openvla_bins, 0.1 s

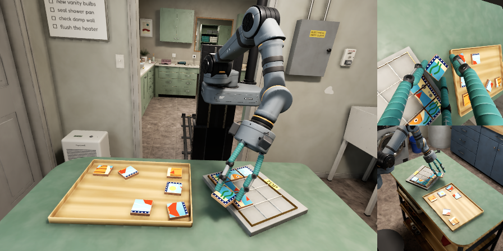R 108 180 588, -48 88 -1, -62 -35 -71, 66. Base. Camera 475, 6 -93 -37

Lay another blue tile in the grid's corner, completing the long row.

143 133 126 128 139 130 125 128 128 128
